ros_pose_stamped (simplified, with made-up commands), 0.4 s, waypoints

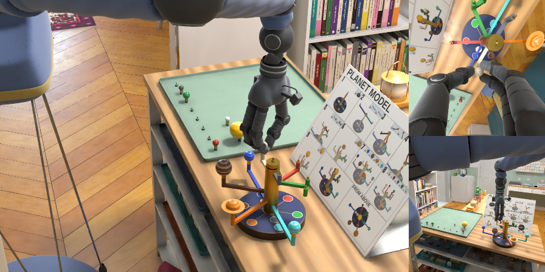R 656 -357 175, -7 -4 -100, -86 -50 8, 9, tips 0 -15 176, 15 15 178, -15 17 178. Base. Camera 273 -1669 1047, 15 83 -53, 98 -18 -1
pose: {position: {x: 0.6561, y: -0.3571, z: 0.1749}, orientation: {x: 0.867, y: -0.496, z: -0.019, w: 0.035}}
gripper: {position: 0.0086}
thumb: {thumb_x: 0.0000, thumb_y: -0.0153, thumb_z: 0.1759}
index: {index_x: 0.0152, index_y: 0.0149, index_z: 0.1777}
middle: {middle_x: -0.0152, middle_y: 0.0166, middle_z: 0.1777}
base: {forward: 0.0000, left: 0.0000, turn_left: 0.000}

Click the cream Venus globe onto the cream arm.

pose: {position: {x: 0.6559, y: -0.3578, z: 0.1707}, orientation: {x: 0.867, y: -0.496, z: -0.023, w: 0.035}}
gripper: {position: 0.0000}
thumb: {thumb_x: 0.0000, thumb_y: -0.0074, thumb_z: 0.1734}
index: {index_x: 0.0152, index_y: 0.0081, index_z: 0.1753}
middle: {middle_x: -0.0152, middle_y: 0.0085, middle_z: 0.1758}
